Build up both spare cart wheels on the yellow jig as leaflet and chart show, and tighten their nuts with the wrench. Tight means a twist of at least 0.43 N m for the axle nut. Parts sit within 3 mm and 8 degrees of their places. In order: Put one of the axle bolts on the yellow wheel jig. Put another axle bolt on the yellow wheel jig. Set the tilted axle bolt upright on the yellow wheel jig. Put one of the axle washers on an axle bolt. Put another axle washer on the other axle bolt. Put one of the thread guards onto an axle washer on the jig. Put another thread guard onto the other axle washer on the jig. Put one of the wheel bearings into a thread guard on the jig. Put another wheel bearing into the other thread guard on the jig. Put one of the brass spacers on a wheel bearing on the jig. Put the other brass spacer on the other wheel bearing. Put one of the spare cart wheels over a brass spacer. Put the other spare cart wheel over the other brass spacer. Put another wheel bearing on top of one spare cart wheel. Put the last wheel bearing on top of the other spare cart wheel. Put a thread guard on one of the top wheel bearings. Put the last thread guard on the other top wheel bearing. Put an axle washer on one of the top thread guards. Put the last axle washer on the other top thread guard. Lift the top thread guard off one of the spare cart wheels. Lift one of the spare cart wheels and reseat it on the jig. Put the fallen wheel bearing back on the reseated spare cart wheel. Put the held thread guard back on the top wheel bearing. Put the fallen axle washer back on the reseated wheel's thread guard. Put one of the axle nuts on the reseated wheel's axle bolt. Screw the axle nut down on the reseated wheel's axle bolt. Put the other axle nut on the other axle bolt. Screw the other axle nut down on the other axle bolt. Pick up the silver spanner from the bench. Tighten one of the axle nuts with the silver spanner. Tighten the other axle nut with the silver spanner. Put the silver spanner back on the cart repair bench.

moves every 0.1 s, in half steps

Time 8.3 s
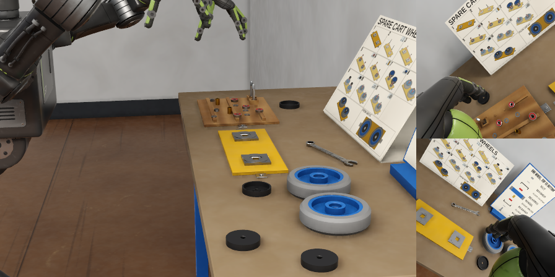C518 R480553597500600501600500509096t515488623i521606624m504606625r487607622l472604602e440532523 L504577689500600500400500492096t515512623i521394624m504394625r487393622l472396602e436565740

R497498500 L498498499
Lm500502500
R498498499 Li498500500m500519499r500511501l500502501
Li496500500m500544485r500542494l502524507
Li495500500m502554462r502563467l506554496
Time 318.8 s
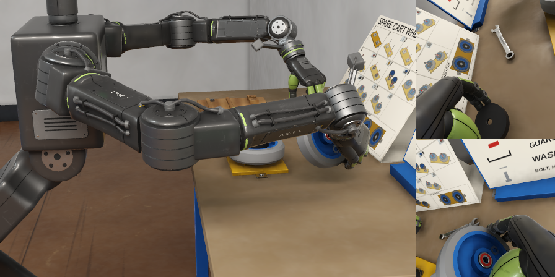C518 R555605565459535584585547522096t516475617i522609623m504608625r487603622l472600605e480583494 L557622667500600499443500582052t515486625i524420625m506420625r490457556l478458551e476578718

R495502494528516519500
R496502495528514519500
R497504498527514518500
R496504499525512516500
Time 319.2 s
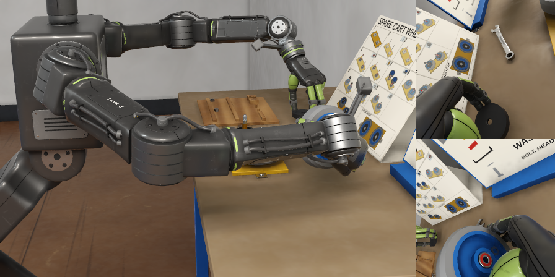C518 R555606564466511593581554523096t516475617i522609623m504608625r487603622l472600605e477588492 L557622667500600499443500582052t515486625i524420625m506420625r490457556l478458551e476578718

R496504499525510514500
R496506499525510514500
R496504502523508512500e489536504
R496502502524506511500
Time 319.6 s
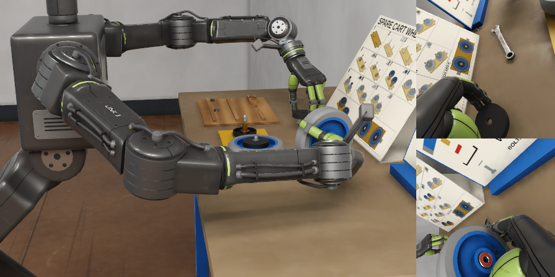C518 R555606564472489596577558528096t516475617i522609623m504608625r487603622l472600605e474594491 L557622667500600499443500582052t515486625i524420625m506420625r490457556l478458551e476578718

R496502502524502511500e498540513
R498502503522500511500
R496502505520500510500e498540516
R496500505517500508500
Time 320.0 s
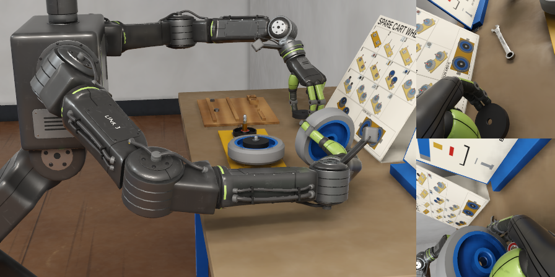C518 R555607564475471592572558538096t516475617i522609623m504608625r487603622l472600605e473602494 L557622667500600499443500582052t515486625i524420625m506420625r490457556l478458551e476578718

R496498502509500504500t496513504m502486502l500505497
R497494500
hold
hold
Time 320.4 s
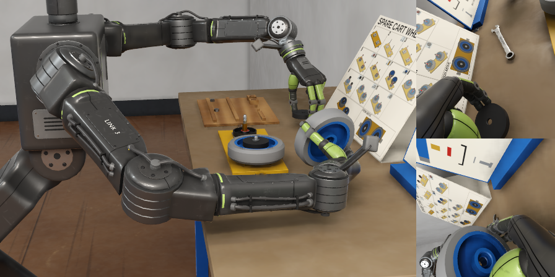C518 R554607564476467591571558540096t516475617i522609623m504608626r487603622l472604602e473604494 L557622667500600499443500582052t515486625i524420625m506420625r490457556l478458551e476578718

Rl500502499
hold
R496496505
Rl500498501
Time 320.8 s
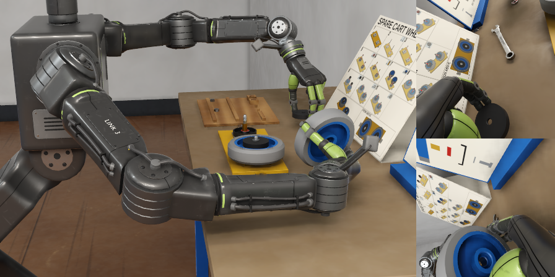C518 R554607564476467591571558540096t516475617i522609623m504608626r487603622l472606601e473604494 L557622667500600499443500582052t515486625i524420625m506420625r490457556l478458551e476578718

hold
hold
R497494500491500496500l500501499e500504503
R497492500480500490500
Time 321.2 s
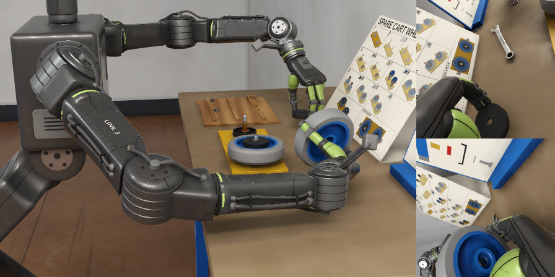C518 R554607564475470592572558538096t516475617i522609623m504608626r487603622l472604602e472604494 L557622667500600499443500582052t515486625i524420625m506420625r490457556l478458551e476578718

R499490502472500487500
R500488500469498484500
R500488500469494484500
R500486500469490484500
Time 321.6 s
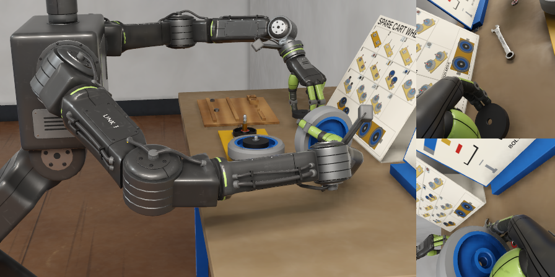C518 R554606564471493596577557527096t516475617i522609623m504608626r487603622l471605601e474599493 L557622667500600500443500582052t515486625i524420625m506420625r490457556l478458551e476578718

R499486502468488483500
R500488503470488483500
R498490506472486481500
R498490506472484481500
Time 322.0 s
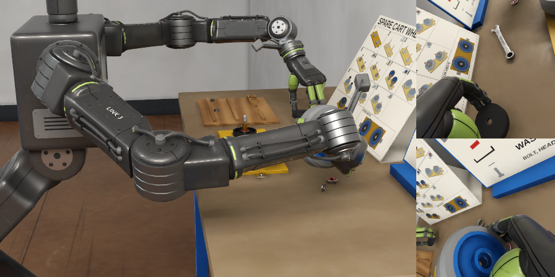C518 R554605564463519591583552522096t516475617i522609623m504608626r487603622l471605601e478593494 L557622667500600500443500582052t515486625i524420625m506420625r490457556l478458551e476578718

R498490509473484482500
R498490509474486481500
R498490509473484480500
R499490512474484478500
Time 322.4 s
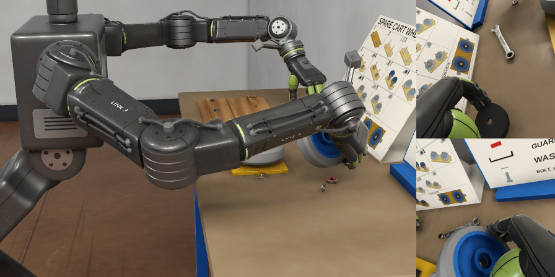C518 R554605566458543580587544522096t516475617i522609623m504608626r487603622l471605601e482589496 L557622667500600500443500582052t515486625i524420625m506420625r490457556l478458551e476578718

R498490516477486478500
R496490519477484478500
R494490521475484476500
R494490521475486476500
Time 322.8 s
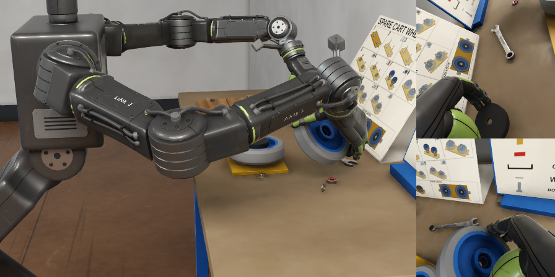C518 R554605569459564565591533525096t516475617i522609623m504608626r487603622l472605601e484586498 L557622667500600499443500582052t515486625i524420625m506420625r490457556l478458551e476578718

R492492524478484476500
R488494529481482476500
R483494535484480475500
R478494539484480475500
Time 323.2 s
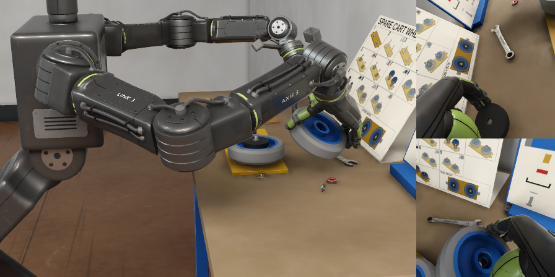C518 R552605575465580549592520533096t516475617i522609623m504608626r487603622l472605601e486584499 L557622667500600499443500582052t515486625i524420625m506420625r490457556l478458551e476578718

R475496539484478475500
R476496542485478474500
R474496548486478475500
R468496559486478475500
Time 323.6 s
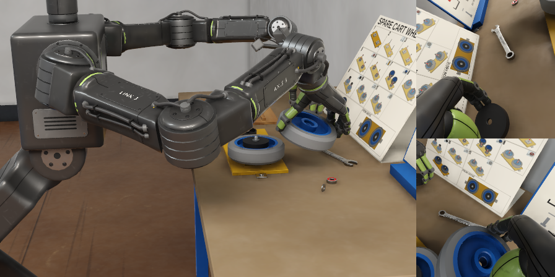C518 R547605583475591534588507547096t516475617i522609623m504608626r487603622l472605601e488584501 L557622667500600499443500582052t515486625i524420625m506420625r490457556l478458551e476578718

R462496574487482478500e520494523
R454496591490484480500e531492538
R452496597493486482500e535492547
R451498598496488485500
